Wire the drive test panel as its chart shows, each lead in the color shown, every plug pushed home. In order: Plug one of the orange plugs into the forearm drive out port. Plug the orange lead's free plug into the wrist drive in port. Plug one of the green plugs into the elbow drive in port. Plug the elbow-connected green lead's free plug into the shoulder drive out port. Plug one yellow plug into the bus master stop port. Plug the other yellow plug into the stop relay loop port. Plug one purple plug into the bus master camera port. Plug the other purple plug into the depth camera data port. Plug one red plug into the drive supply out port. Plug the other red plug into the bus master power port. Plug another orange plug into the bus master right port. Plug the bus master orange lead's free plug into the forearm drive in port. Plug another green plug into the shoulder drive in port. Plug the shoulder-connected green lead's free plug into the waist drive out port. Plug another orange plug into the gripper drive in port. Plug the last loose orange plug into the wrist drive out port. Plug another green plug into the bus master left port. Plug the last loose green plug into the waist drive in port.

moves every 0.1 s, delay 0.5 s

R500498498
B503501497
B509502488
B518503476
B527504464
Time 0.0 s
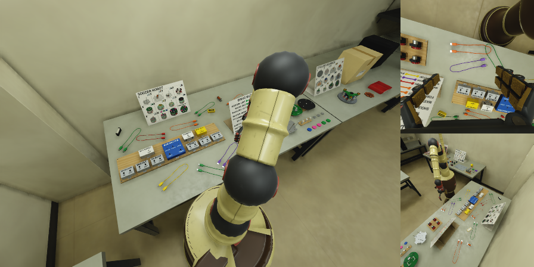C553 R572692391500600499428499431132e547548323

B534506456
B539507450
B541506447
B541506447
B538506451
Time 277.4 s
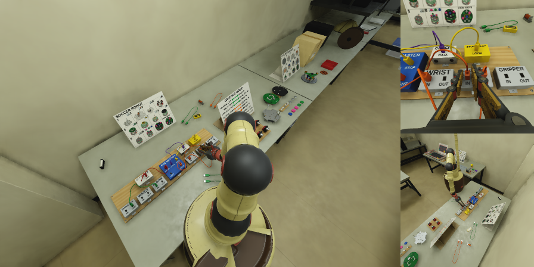C553 R505749402446562557573500569028e539604337

R517468479493507502500
R516467480488512504500
R513469483484516505500
R509471485482517506500
R507473487481518506500
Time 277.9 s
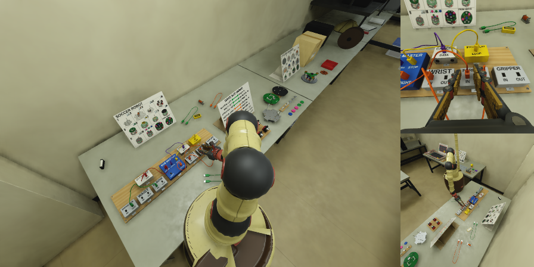C553 R509742397447562557574502567031e541598333

R505474488481518506500
R504475488480518506500
R504477487480519506500
R504479486481519506500
R505483483481519506500
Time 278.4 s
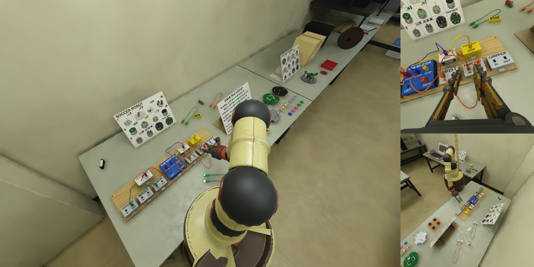C553 R515728390455572553587521544031e540576325

R505486481481518506500
R506491479480518506500
R506496478480519506500
R506502478481519506500
R506508479481519506500
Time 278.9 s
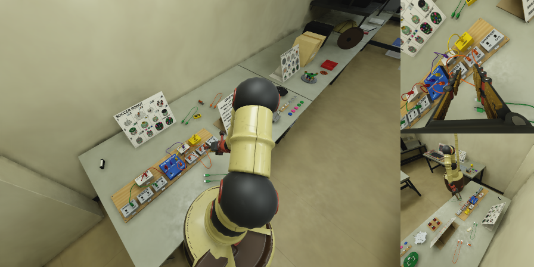C553 R518716383464584540592539503031e538558324

R505513481481519506500
R504517484481518506500
R503519486481518506500
R503520487481519506500
R503521489481519506500
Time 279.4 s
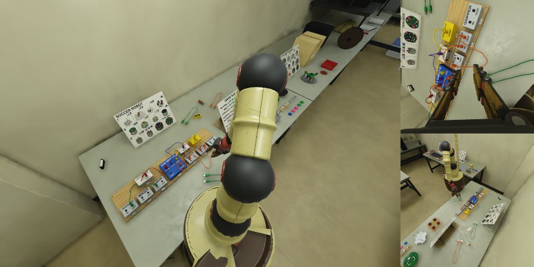C553 R522715372465591520579541454031e541550332

R502522490481518506500
R502523491481518505500
R501524491482519505500
R501526491482519505500
R502528491482519505500
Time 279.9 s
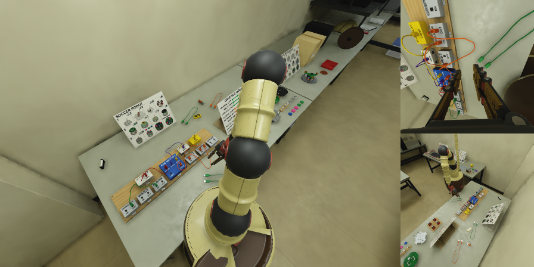C553 R523725365458591501553526419031e548559348

R502529493483517505500
R501528494486515505500
R501528494490510503500
R500526495494506501500
R500520497498503500500
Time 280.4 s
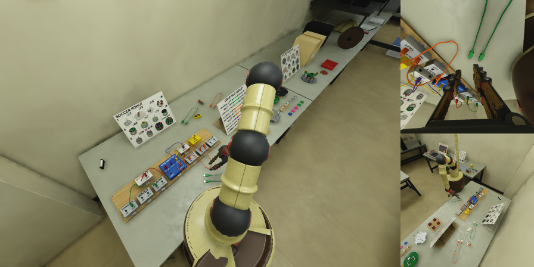C553 R524738361449585488525501403031e558577361

R500514498
R500506499
R500501499
hold
hold
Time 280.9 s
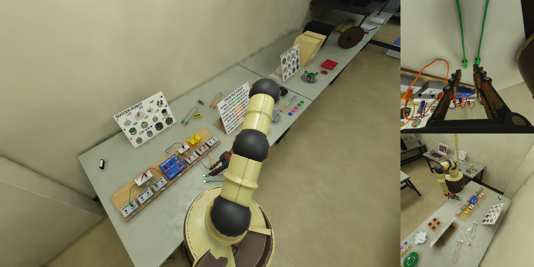C553 R524753359441578482506482402031e564595368

R499499499
R498501499
R497503499
R497504499
R497504499
R497504498
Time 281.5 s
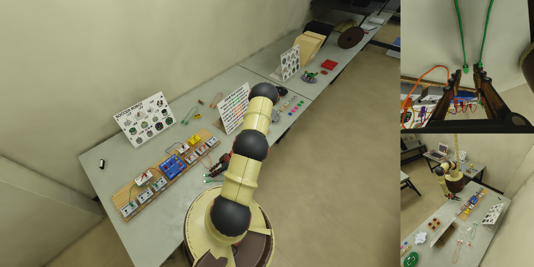C553 R524756359441579483505482402031e564597369

R497503499
R497503499
R497503499501499500500
R497504498
R496503499
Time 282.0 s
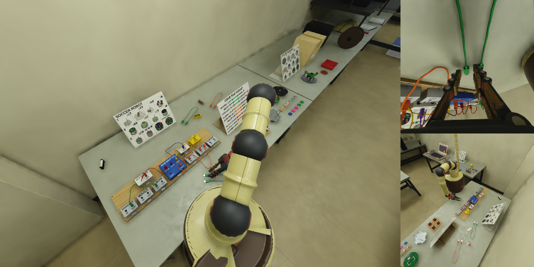C553 R522759359441579482505482402031e563600370

R495502498
R495501498
R495502498
R494502499
R500499499
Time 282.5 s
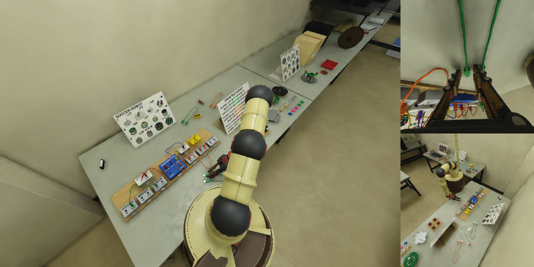C553 R521761359441579482506483402031e562602371

hold
hold
hold
hold
hold
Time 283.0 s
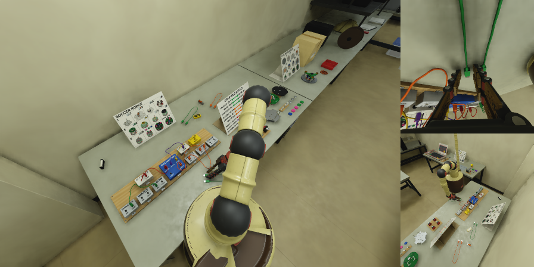C553 R519762359441579482506482402031e560603372

R500499499501500500469
hold
R501498499
R501498499500501500500
hold
R499499498500500500500
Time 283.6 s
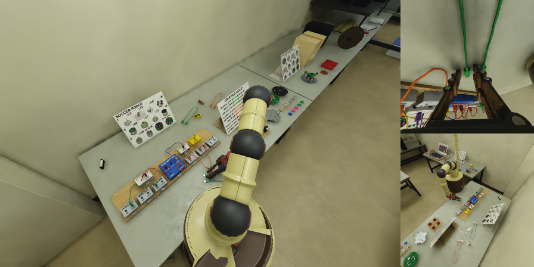C553 R520762358441579482506483402031e561603372

R499499499
hold
hold
hold
R500497499
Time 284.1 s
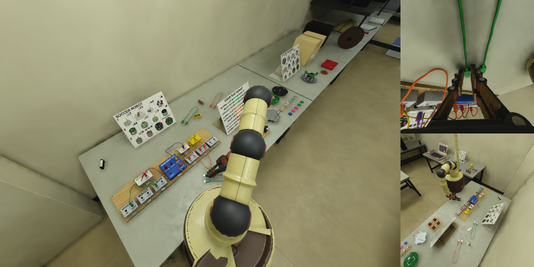C553 R520762358441579483506483402016e561602371

R500494499
R500489498
R500482498
R500478499
R500479499
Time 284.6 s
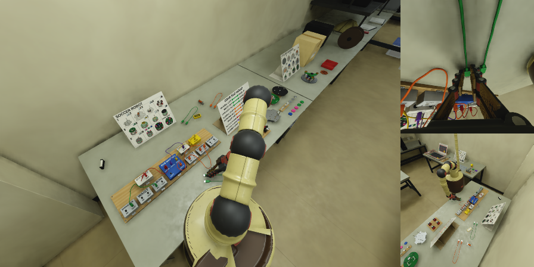C553 R520761359441579483506483402015e561602371

R500484499
hold
hold
hold
hold
